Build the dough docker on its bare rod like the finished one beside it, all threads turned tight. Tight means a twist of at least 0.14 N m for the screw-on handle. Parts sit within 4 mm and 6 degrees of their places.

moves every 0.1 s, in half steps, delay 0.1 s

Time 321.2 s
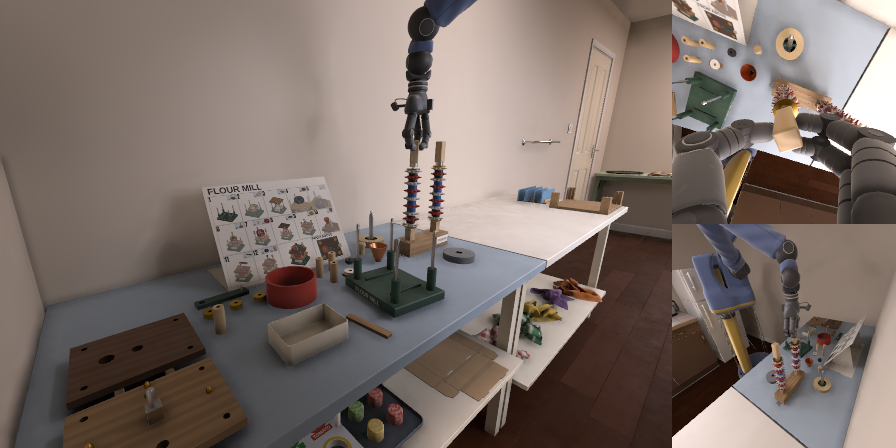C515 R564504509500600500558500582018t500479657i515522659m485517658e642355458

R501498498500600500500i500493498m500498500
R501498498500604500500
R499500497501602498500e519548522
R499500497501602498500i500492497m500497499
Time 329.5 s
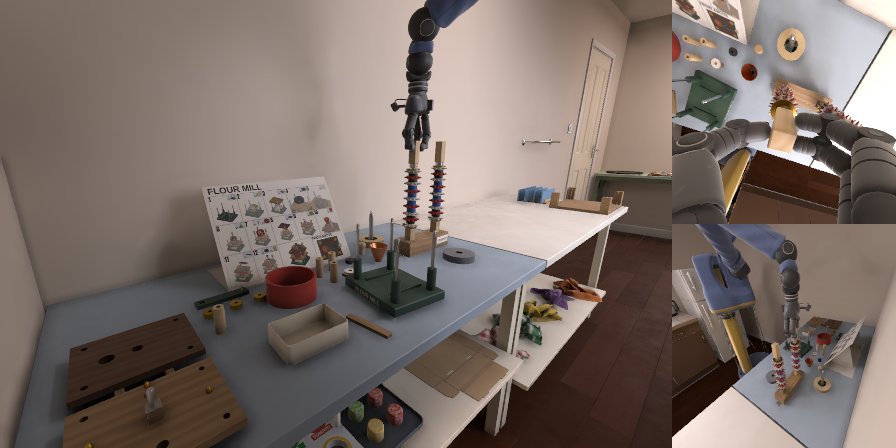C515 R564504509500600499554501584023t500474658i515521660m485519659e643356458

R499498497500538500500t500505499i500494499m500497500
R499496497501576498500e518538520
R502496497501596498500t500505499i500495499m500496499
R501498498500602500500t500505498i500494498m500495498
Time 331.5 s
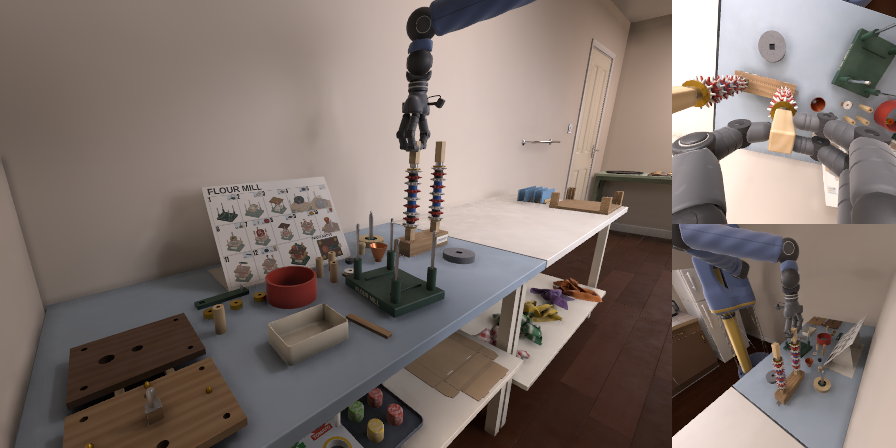C515 R564504509499600500429500430020t500475658i515519660m485518659e662388469

R499498497498598499500
R499496497498598499500e495534511
R499498497501598498500
R499498497501598498500
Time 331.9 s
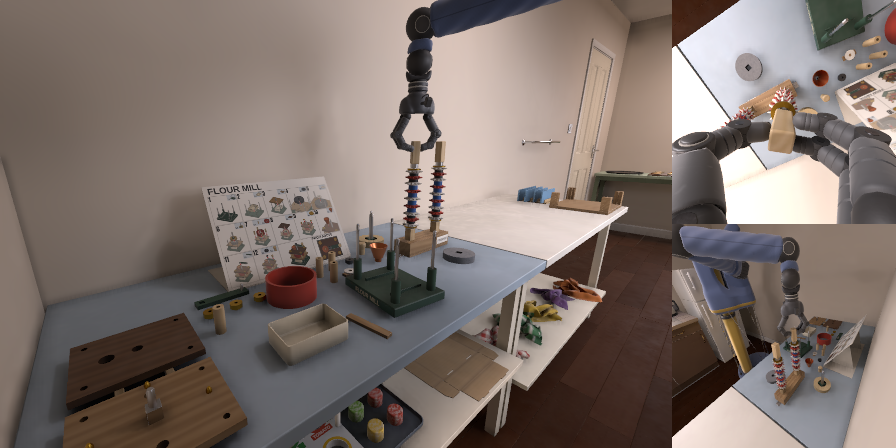C515 R564504509500600500400500495020t500475658i515519660m485517659e663395470

R499496497500598500500e497528508
R499496497500598500500
R499498497500598500500e494530508
R499498497500598500500
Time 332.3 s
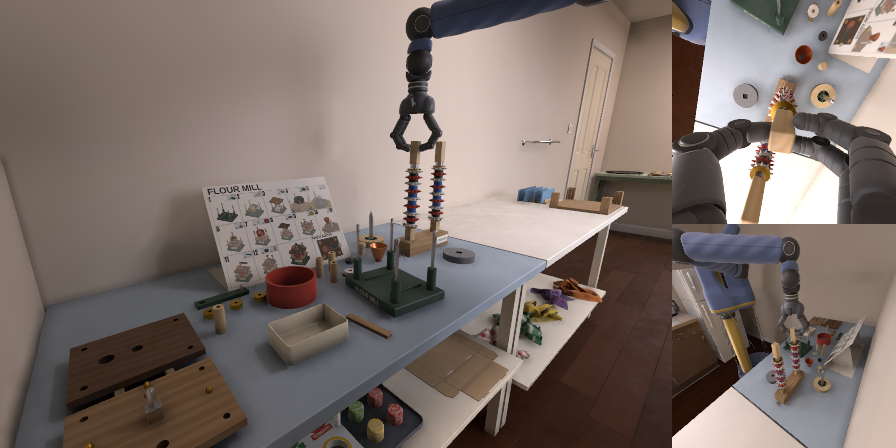C515 R564504509500600500422500562020t500475658i515519660m485517659e664400471

R499496497500598500500
R499496497500574500500t500503499i500497499m500497499e493522507
R499498497500534500500t500499500i500501500m500500499
Rt500498500i500502500m500502500
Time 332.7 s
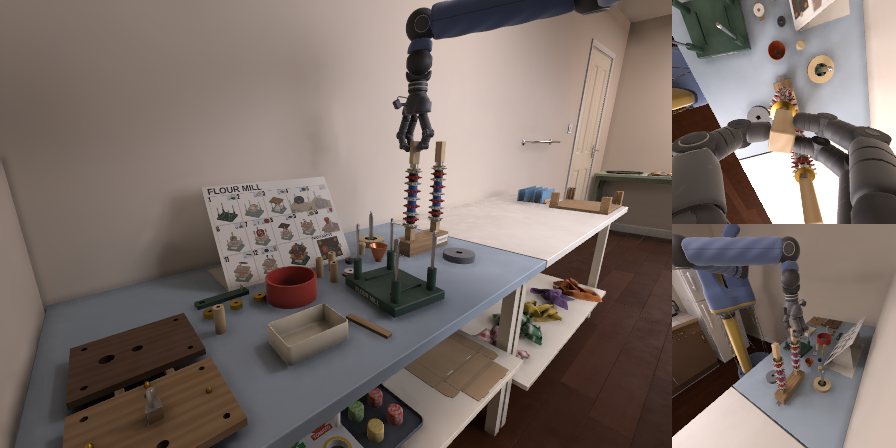C515 R564504509499600500470500595021t500475659i515520660m485518660e665404472

R501498496501500498500t500497500i500503500m500503500
Rt500496500i500504500m500504500
Rt500492500i500510499m500511500
Rt500495500m500511500
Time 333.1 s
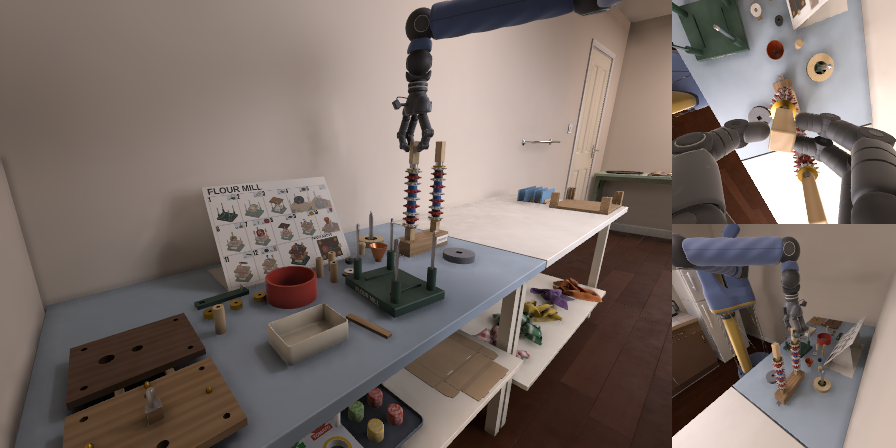C515 R564505509500600500471500596029t500471658i515523660m485521659e665405472

Ri500507500
R499496497
hold
hold
hold
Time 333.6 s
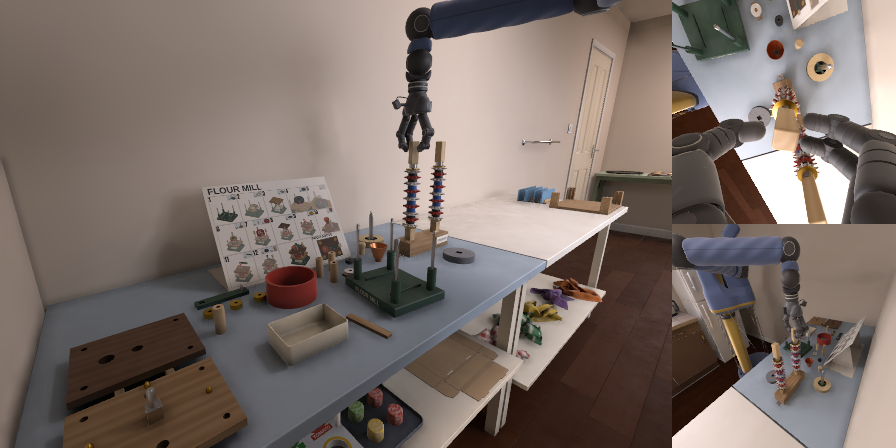C515 R564504509500600500471500596042t500467658i515532660m485531660e665405472

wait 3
R498498496
hold
hold
R499496497500496500500
R499496497500472500500
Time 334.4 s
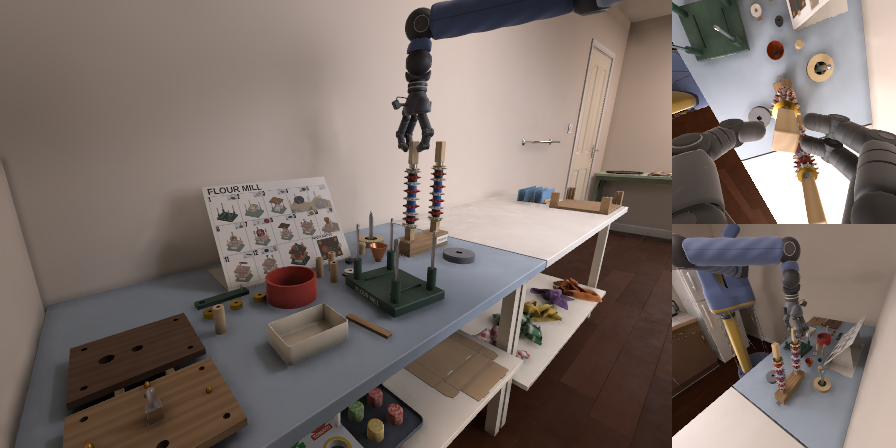C515 R563505508500600500470500595042t500467658i515532660m485531660e664405472

R499498497500444500500
R499498497500422500500e490488500
R499496497500408500500
R499496497499404502500
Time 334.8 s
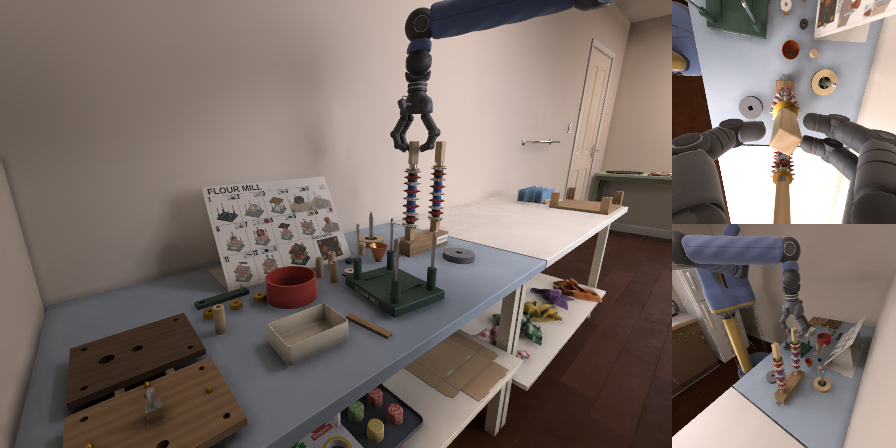C515 R563505508500600500432500573042t500467658i515532660m485531660e664402472

R499496497499402502500e490486500
R498498499500402500500
R500498500500402500500
R501498498500402500500
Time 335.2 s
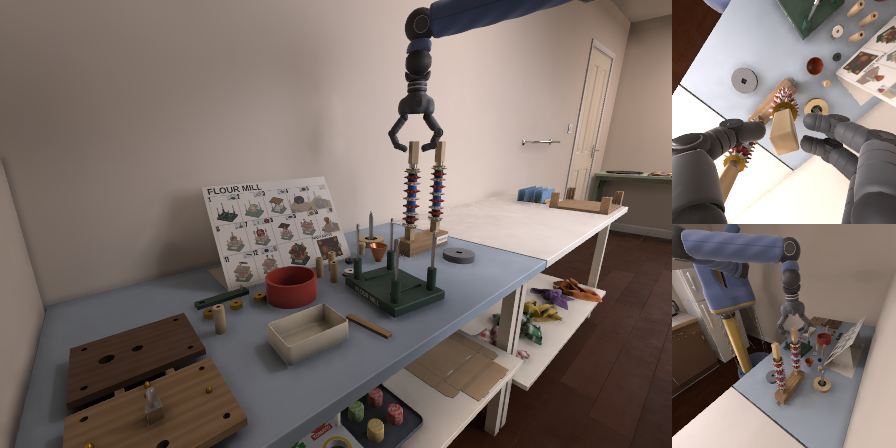C515 R563505509500600500401500510042t500467658i515532660m485532660e663398471

R501496496501402503500e489482498
R499496497501402503500
R501496498500402500500
R499498497500402500500e481478499
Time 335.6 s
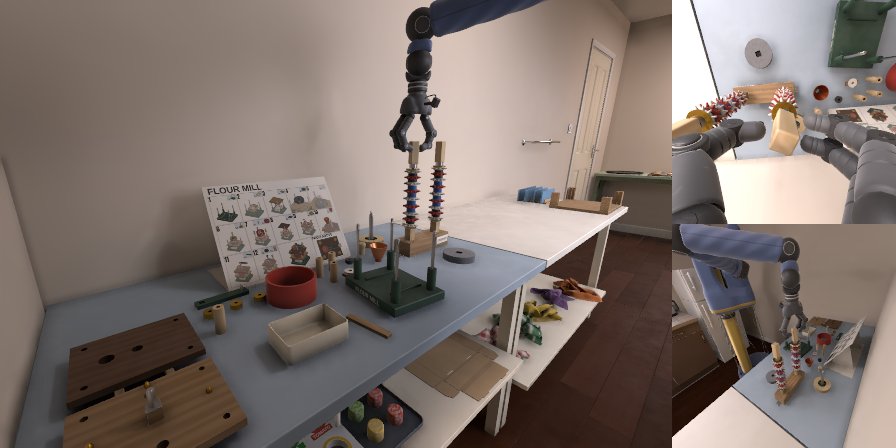C515 R563504509500600500419500442042t500467658i515532660m485532660e662392470

R499498497500402500500
R499498497500402500500m500500501
R499498497500402500500e484480499
R499498497499402502500
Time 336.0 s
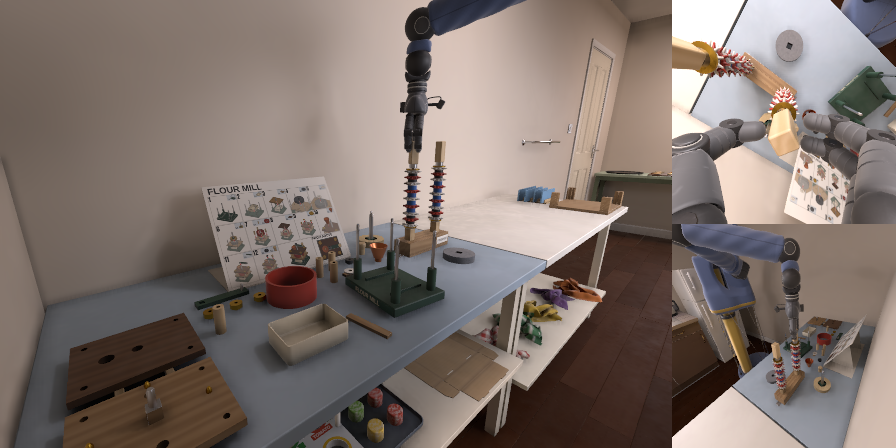C515 R563505509500600500478500402042t500467658i515532660m485532660e659385468

R501496498499402502500
R499496497502400501500
R501496496502398501500e479474495
R501496496500398500500
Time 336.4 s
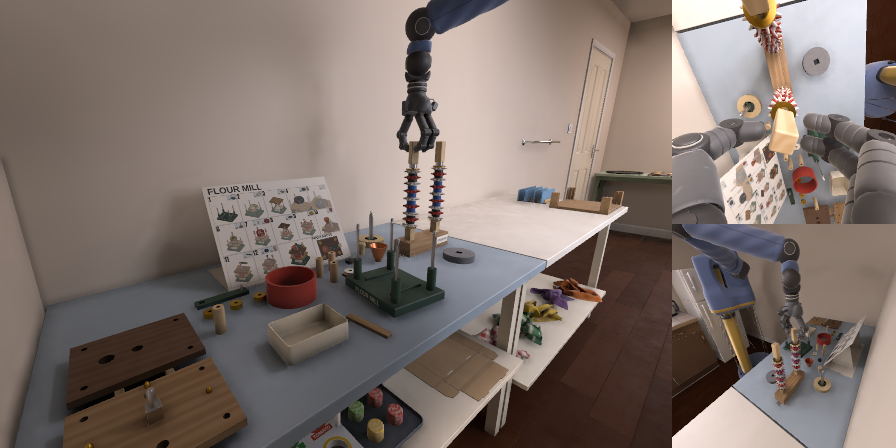C515 R563505509500600500549500413042t500467658i515532660m485532660e657378466

R501498498499398502500
R498498499499406502500e476476496
R499498497501418503500
R499496497502444501500
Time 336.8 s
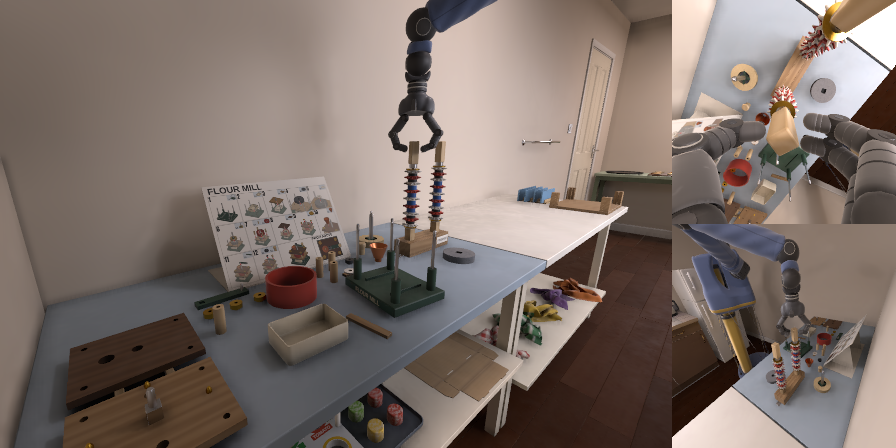C515 R563505509500600500594500467042t500467658i515532660m485532660e653371464

R501496498500474500500
hold
hold
hold
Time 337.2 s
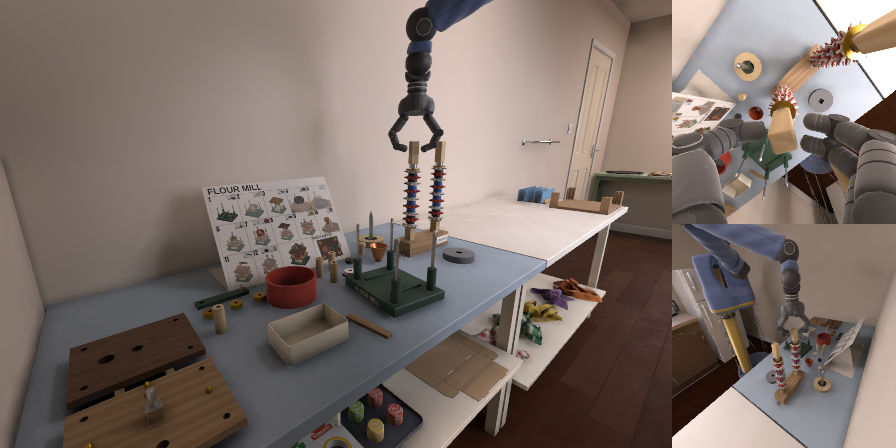C515 R563505509500600500599500485042t500467658i515532660m485532660e652369463

Rt500509500i500491500m500491500
Rt500513500i500488500m500488500
Ri500488500m500487500
Rt500504500i500495500m500494500
Rt500494500i500500499m500500499
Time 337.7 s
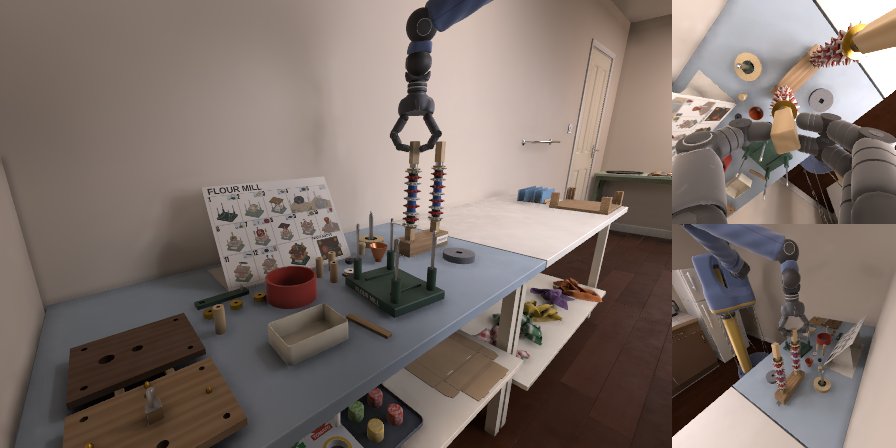C515 R563505509500600500599500484020t500478659i515521661m485520661e652369463

Rt500497498i500498498m500500498
Rt500501498i500496498m500497498
Rt500506497i500493498m500494498
R499496497500522500500t500503499i500496499m500496499
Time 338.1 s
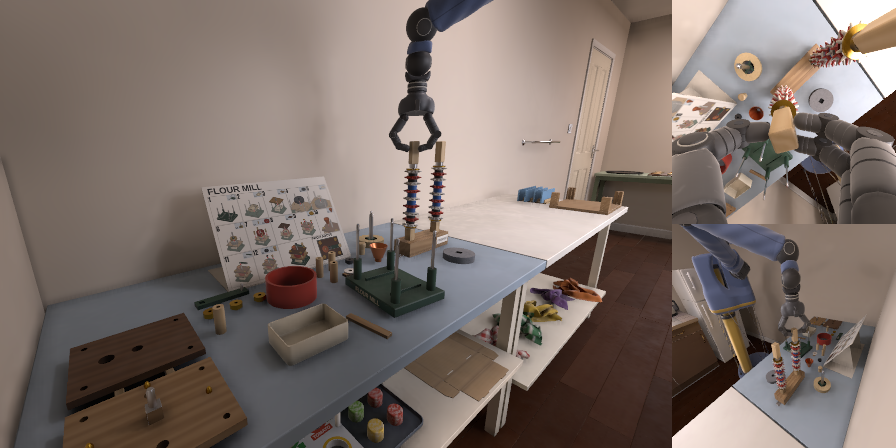C515 R563505509500600500599500484021t500475657i515519659m485519659e652369463

R499496497500560500500t500503499e507534515
R499498497500590500500t500504499i500496499
R501498498501600498500
R502498497501602498500t500505498i500495498m500498499
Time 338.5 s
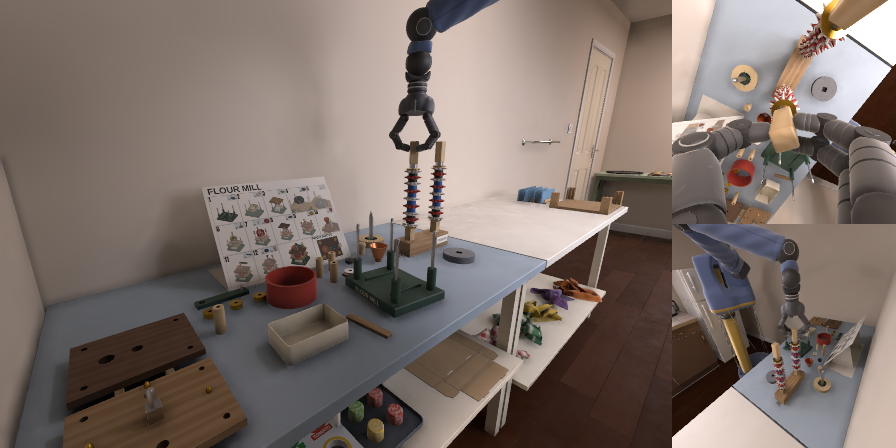C515 R563505509499600499586500449019t500476658i515519659m485516659e655373465

R501498496501604498500i500494497m500497499e509544516
R499498497500604500500t500507497i500492497m500495499
R499498497500602500500
R499498497501598498500m500497500e500538514
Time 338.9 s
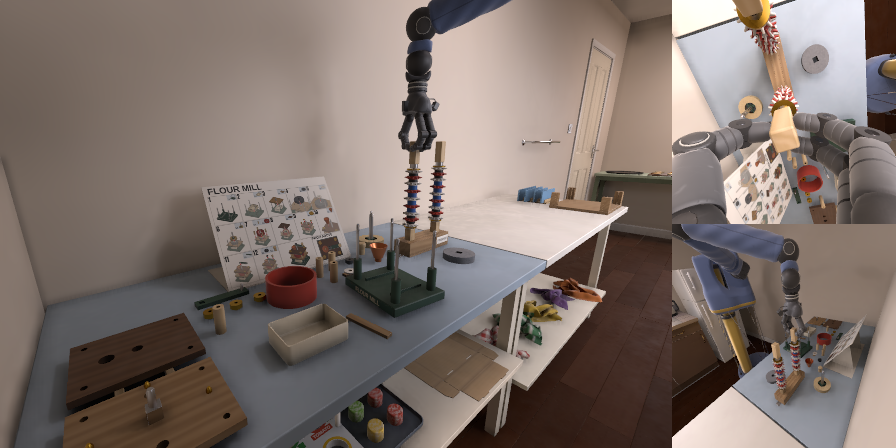C515 R563505509499600500527500404018t500476658i515519660m485515658e658381467

R499498497501598498500t500508497i500491497
R499498497500598500500
R499498497498598499500e499534512
R499498497498598499500
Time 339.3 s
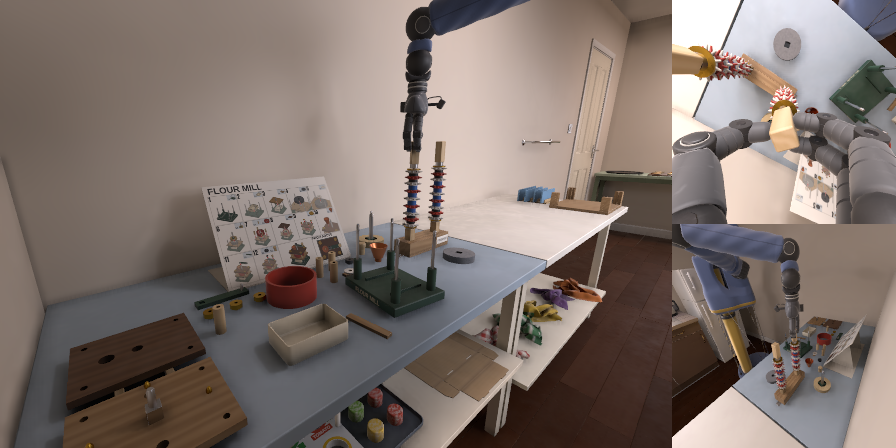C515 R563504509500600500456500410017t500477658i515519660m485514659e661387468

R499498497500598500500t500506497i500492497e499538512
R499498497501598498500i500493497m500499500
R499498497500598500500t500505497
R499498497500600500500e496532509
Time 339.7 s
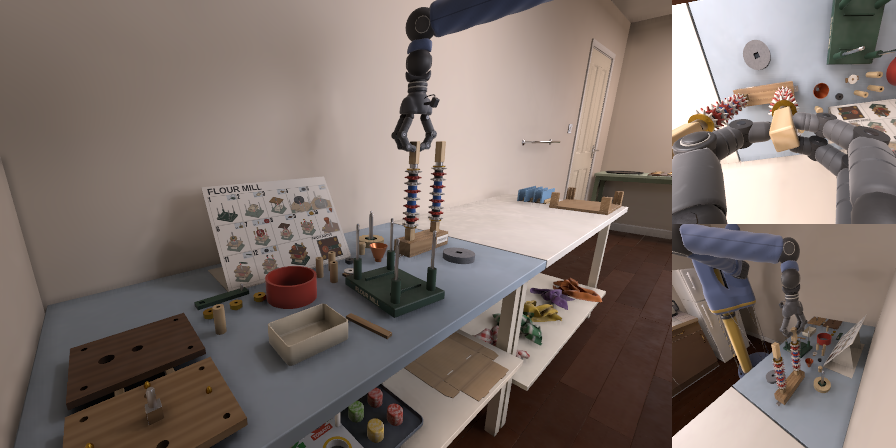C515 R563505508500600500405500470017t500477658i515519660m485515659e663395470

R499498497500600500500
R499498497501578498500t500503499i500497499m500499500
R499498497501538498500t500501500i500500501m500499500
R499498497500510500500t500498500i500502500m500502500
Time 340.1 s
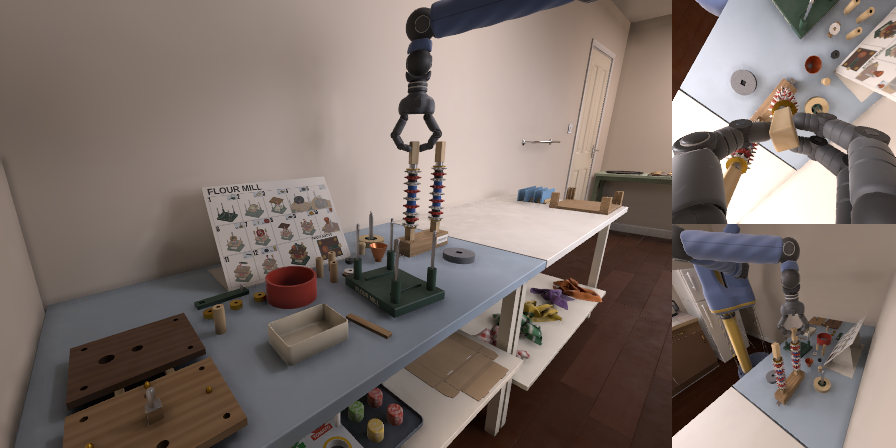C515 R563505509500600500404500528017t500477658i515519660m485515659e663398471

Rt500497500i500503500m500503500
R499498497t500496500i500504500m500505500
Rt500493500i500508500m500512501
Rt500492501i500510500m500515501
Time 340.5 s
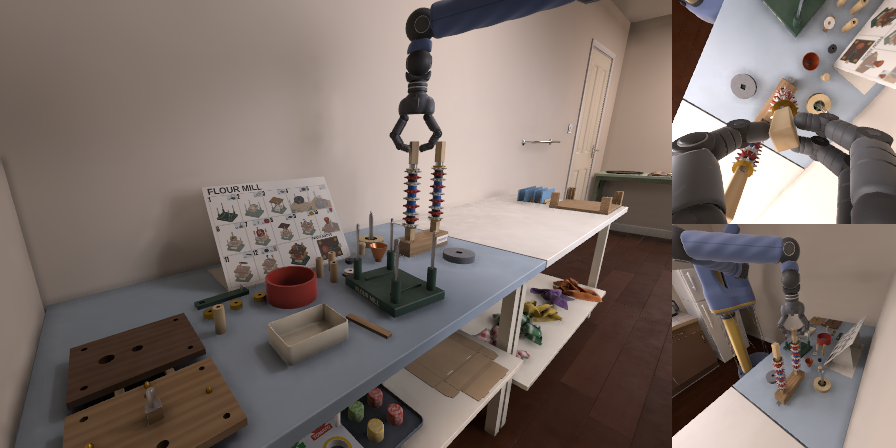C515 R563505509499600500405500532025t500473659i515522661m485518659e664398471

Rt500494500i500508499m500512500
Rt500498500m500506500
hold
hold
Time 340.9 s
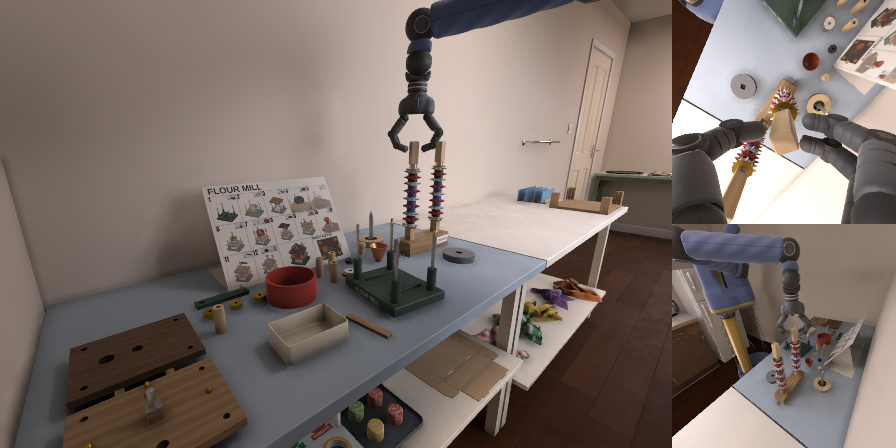C515 R563505509499600500405500532042t500467659i515531660m485531660e663398471

hold
R499498497500460500500e488500504
R499498497500420500500
R501496498500404500500
R501496498500404500500e486480500
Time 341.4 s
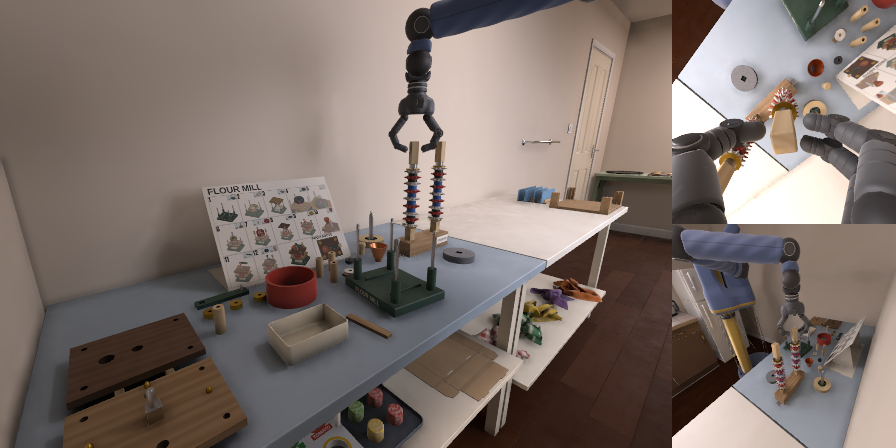C515 R563505509500600500400500505042t500467659i515531660m485531660e663397471

R501498498500402500500
R500498500500402500500
R501498498500402500500e484478499
R499496497501400503500
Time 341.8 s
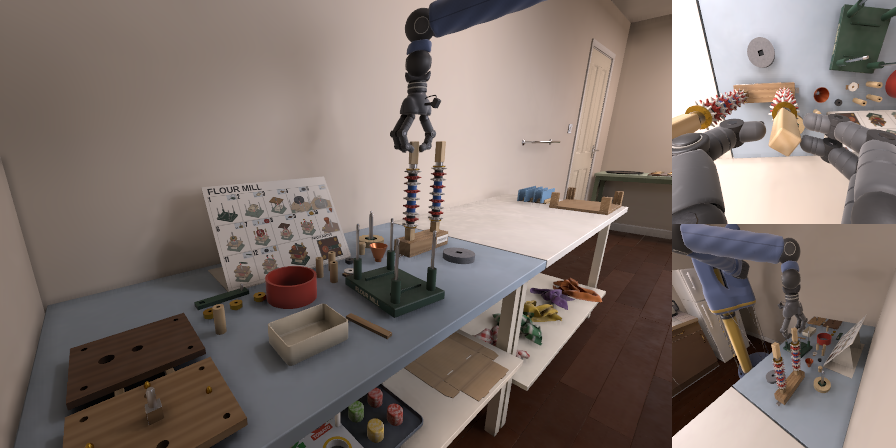C515 R563505509500600500428500431042t500467659i515531660m485531660e661389469

R501496498501408503500
R501496498500444500500
hold
R498500496500498500500
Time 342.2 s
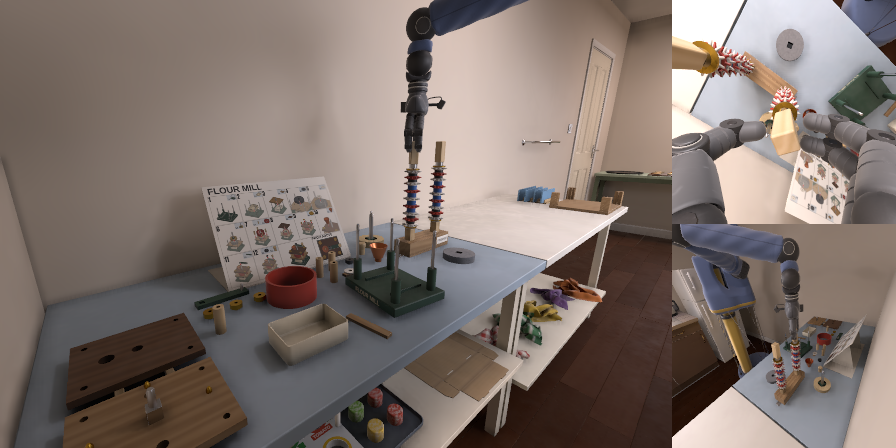C515 R564504509500600500472500404042t500467659i515531660m485531660e660385468

R499498497
Rt500508500i500495500m500495500
Rt500515500i500488500m500488500
Ri500488500m500488500
